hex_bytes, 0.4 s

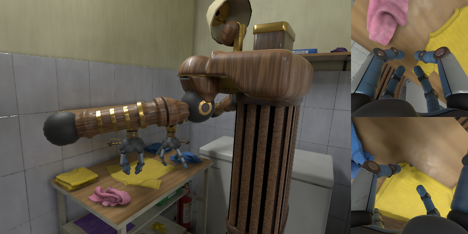R -20 538 1308, 0 100 0, -74 0 -67, 63, tips 0 -41 179, 146 0 158, 0 41 179, -146 0 157. L -213 464 1015, 1 100 0, -81 1 59, 40, tips 0 30 178, 30 0 179, 0 -30 179, -29 0 179. Base. Camera 592, 0 17 98, 100 -3 0

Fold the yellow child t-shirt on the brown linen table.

7AA8077A980380CAA5AD6800800800800800800800800800800800800800800800800800800CB7800800800800800800800800800800800800800800800
